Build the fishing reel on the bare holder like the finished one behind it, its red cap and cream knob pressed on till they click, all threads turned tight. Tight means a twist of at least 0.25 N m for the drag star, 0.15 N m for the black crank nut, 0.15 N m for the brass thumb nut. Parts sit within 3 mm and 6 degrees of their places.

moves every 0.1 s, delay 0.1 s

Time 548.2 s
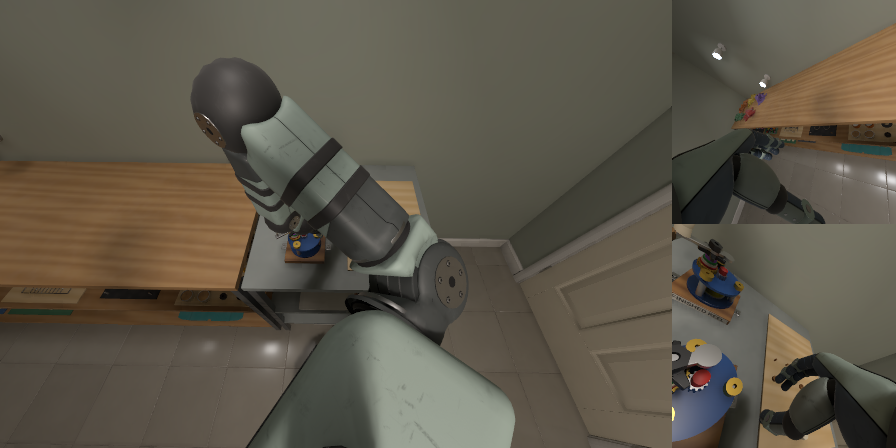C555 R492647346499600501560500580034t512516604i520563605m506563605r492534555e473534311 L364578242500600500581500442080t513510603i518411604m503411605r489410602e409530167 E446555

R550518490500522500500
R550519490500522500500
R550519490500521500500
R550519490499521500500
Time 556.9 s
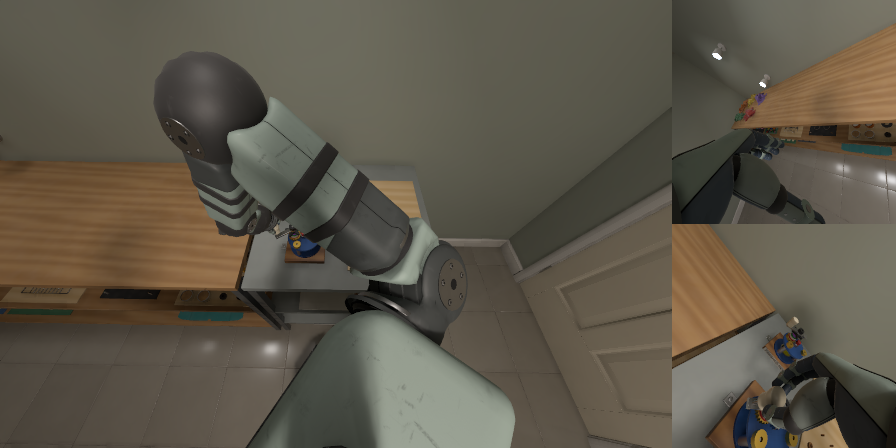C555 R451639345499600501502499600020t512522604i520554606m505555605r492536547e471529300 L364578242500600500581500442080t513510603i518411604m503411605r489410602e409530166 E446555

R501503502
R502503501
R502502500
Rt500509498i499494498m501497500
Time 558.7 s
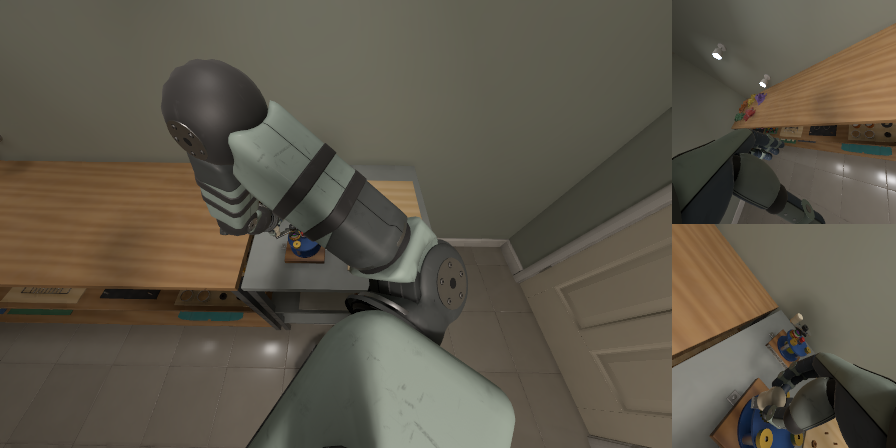C555 R451643345500600498502502600020t511522605i520553605m506555606r492536547e470531302 L364578242500600500581500442080t513510603i518411604m503411605r489410602e409530166 E446555

hold
hold
R501501500t503509498
R501503500
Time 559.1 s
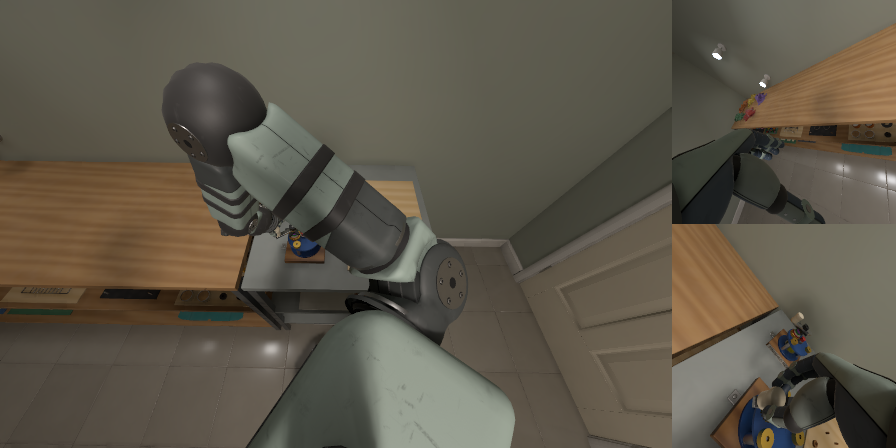C555 R451643345499600498502502600020t511522605i520553605m506555606r492536547e470531303 L364578242500600500581500442080t513510603i518411604m503411605r489410602e409530166 E446555

R501504501
R501504501
R502503500
hold
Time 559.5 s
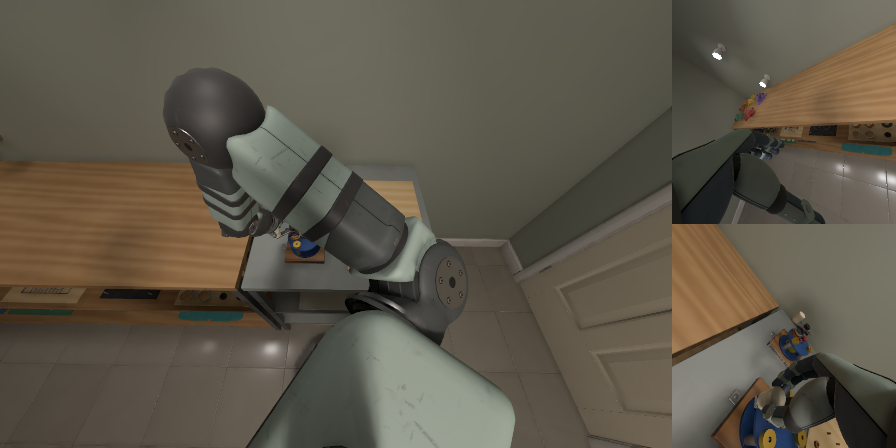C555 R451645345499600498502502600020t513521605i520553605m506554605r492536547e469533303 L364578242500600500581500442080t513510603i518411604m503411605r489410602e409530167 E446555

hold
Rt501510497i499495499
Rt500507498i499496499m500498499
R501500500t500502500i500499500m500499500
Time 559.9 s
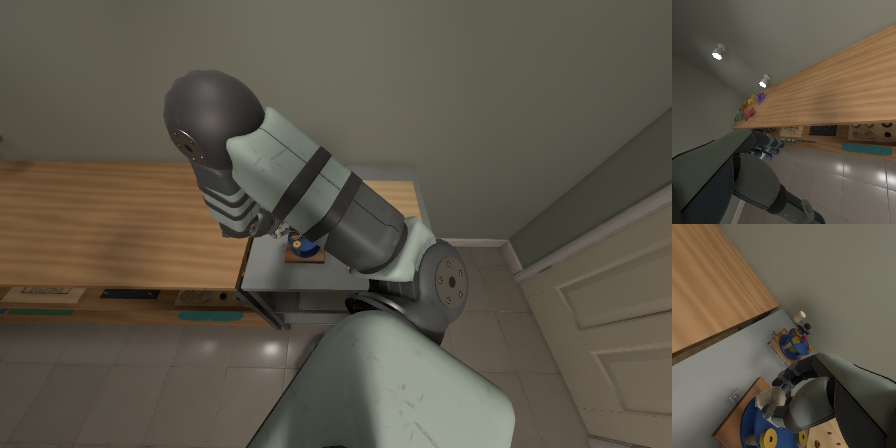C555 R451645345499600498502502600020t513522605i520554605m506554605r492536547e469533303 L364578242500600500581500442080t513510603i518411604m503411605r489410602e409530166 E446555

Rt500499500i500500499m500500499
Rm500501500
Rt500499500i500501500
Ri500501500m500502500
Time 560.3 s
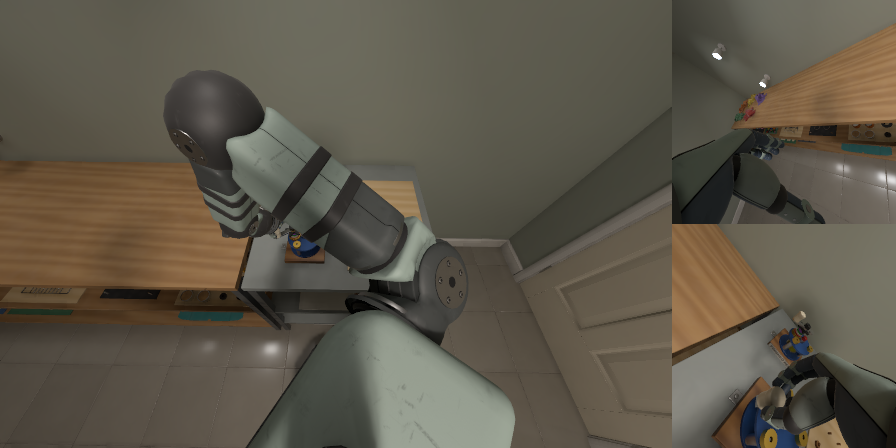C555 R451645345499600498502502600022t512520605i520554605m506555605r492536547e469533303 L364578242500600500581500442080t513510603i518411604m503411605r489410602e409530166 E446555

Rt501497500i500504500m500503500
Rt500495500i500507500m500507500r500499502
Rt500497500m500505500r500499504
Rr500499504
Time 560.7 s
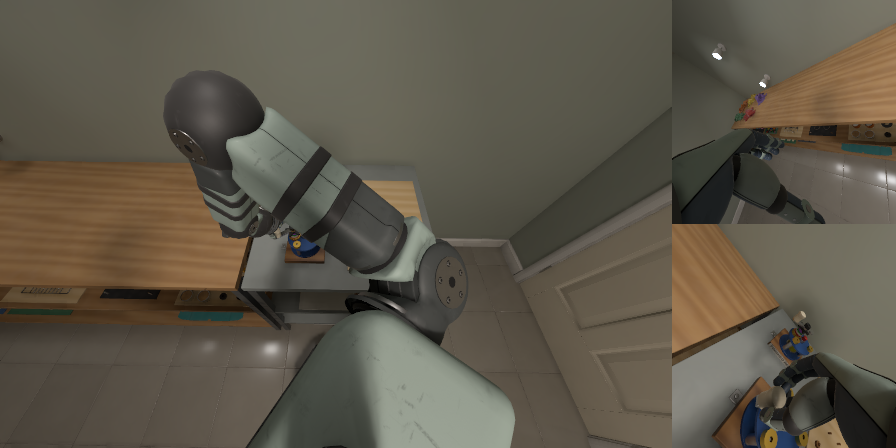C555 R451645345499600498502502600029t513517605i520558605m506559605r492536547e469533303 L364578242500600500581500442080t513510603i518411604m503411605r489410602e409530166 E446555

Rr500499505
Rr500499504
Rr500499504
Rr500500502
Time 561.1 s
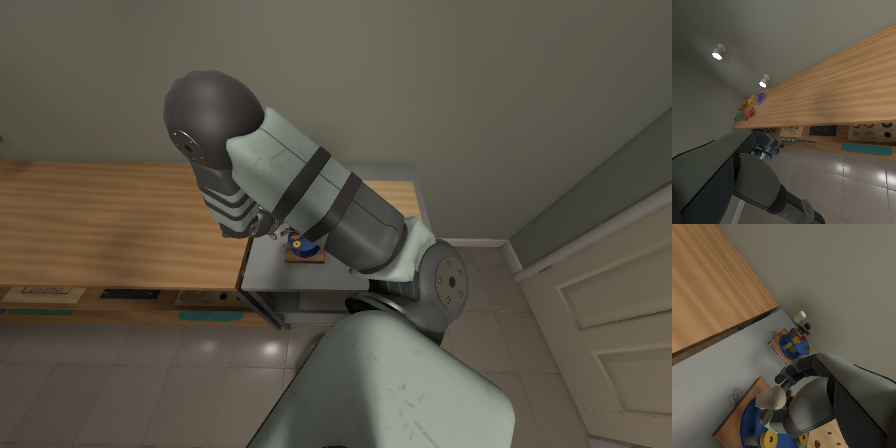C555 R451645345499600498502502600033t513516605i520562605m506562605r492534553e469533303 L364578242500600500581500442080t513510603i518411604m503411605r489410602e409530166 E446555

hold
hold
R502495500501500500500
R502491501
R502487505501500500500
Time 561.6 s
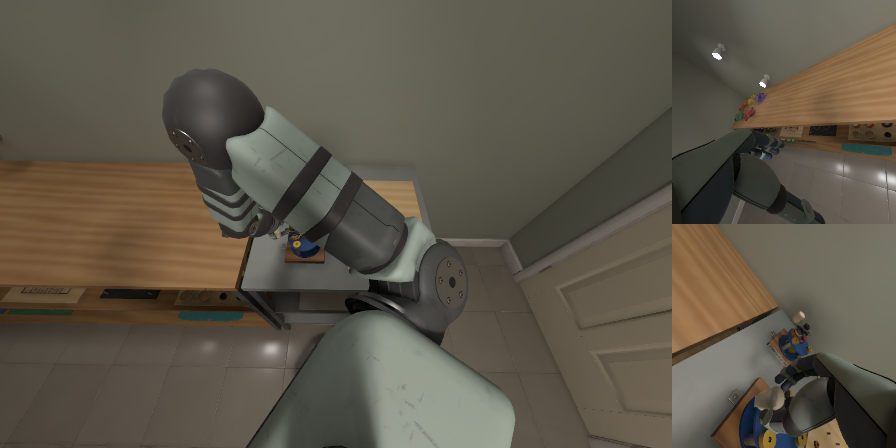C555 R451644345500600499502501600033t513516605i520562605m506562605r492534555e469533303 L364578242500600500581500442080t513510603i518411604m503411605r489410602e409530166 E446555

R502488509501500500500
R502494512
R502503513
R502509509
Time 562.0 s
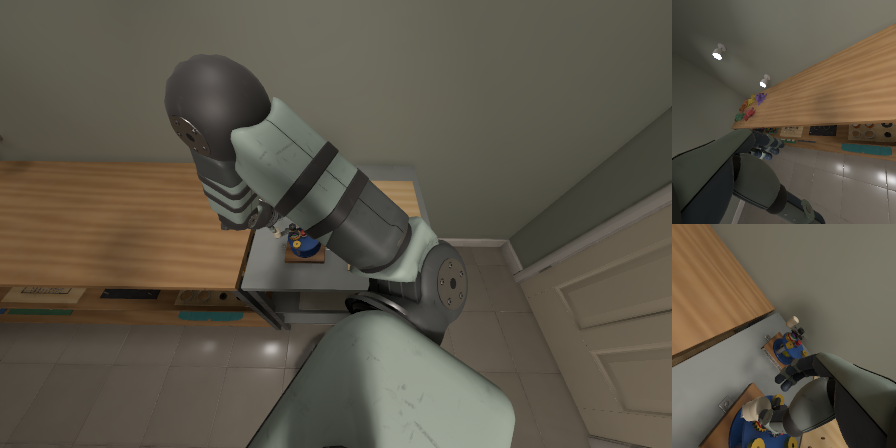C555 R451641349500600500502500600033t513516605i520562605m506562605r492534555e471530303 L364578242500600500581500442080t513510603i518411604m503411605r489410602e409530167 E446555

R502511504
R502514500t500504499
R502515501501500500500t501506499
R503514501t501508499
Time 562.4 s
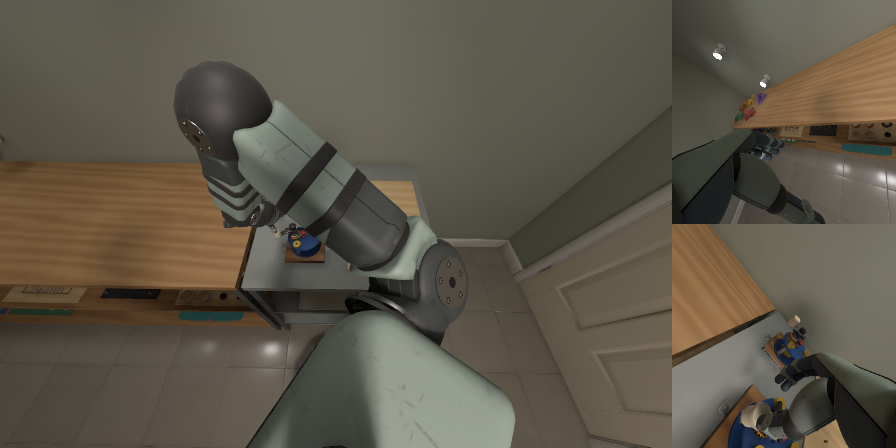C555 R450643352499600500502500600039t512511604i520562605m506562605r492534555e470532307 L364578243500600501581501442080t513510603i518411604m503411605r489410602e408530168 E446555

Rt502509500
Rt502510500
R503510502t502510501
Rt502511501
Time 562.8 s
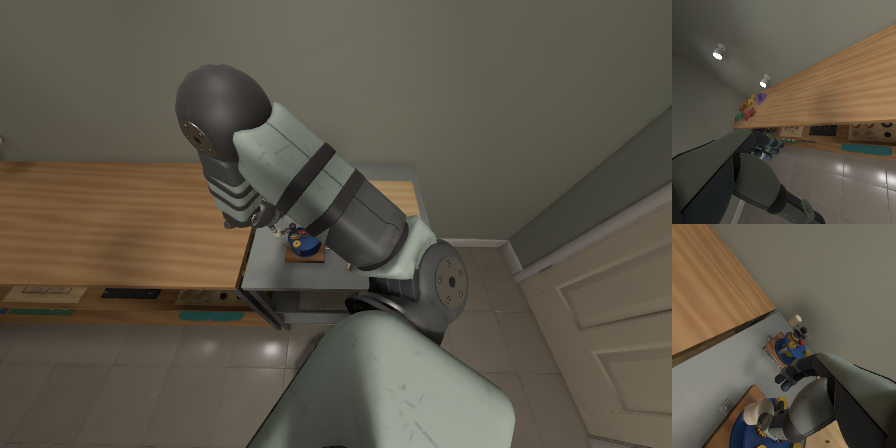C555 R450643352499600500502500600037t512513604i520562605m506562605r492534555e470533308 L363578243500600501581500442080t513510603i518411604m503411605r489410602e408530169 E446555

R503509501
R503507501t501511500
R503503501
R503497500t500510500
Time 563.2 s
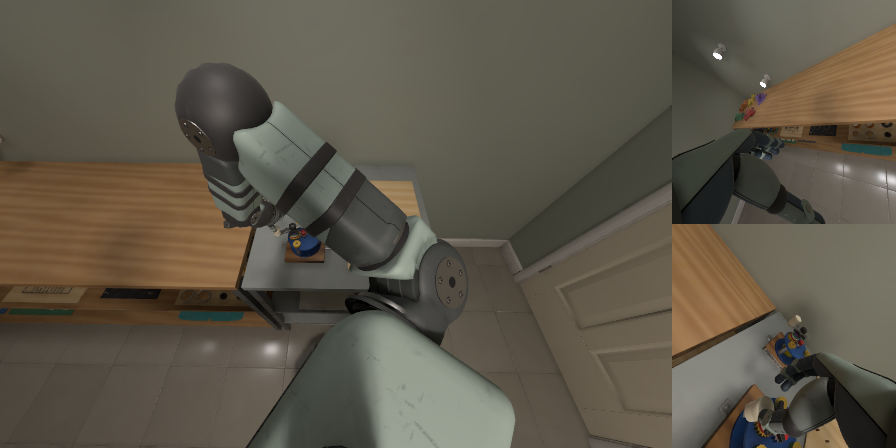C555 R450643352499600500502500600033t513516605i520562605m506562605r492534555e470533307 L363578243500600501582500442080t513510603i518411604m503411605r489410602e408530169 E446555

R503493497
R503492492t499508499
R502493488t499504499
R502496487t499495500
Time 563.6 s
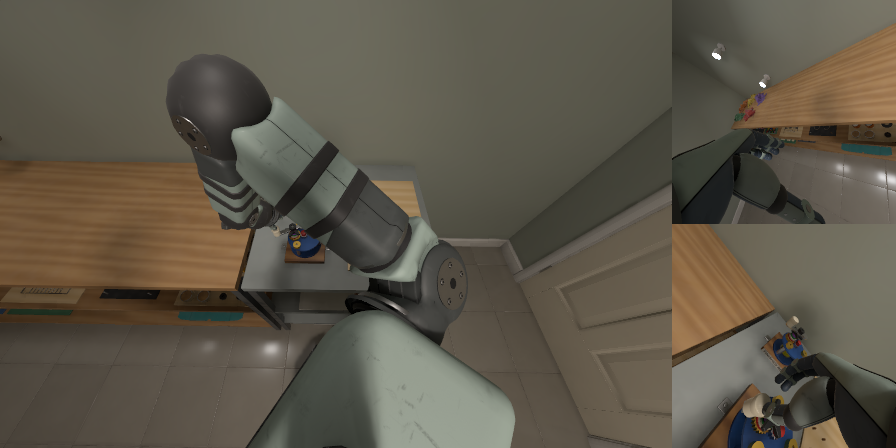C555 R451640348500600500502500600025t513524605i520562605m506562605r492534555e471530303 L364578242500600500581500442080t513510603i518411604m503411605r489410602e409530166 E446555

R501498491t500492500
R501500496t500493500
hold
hold
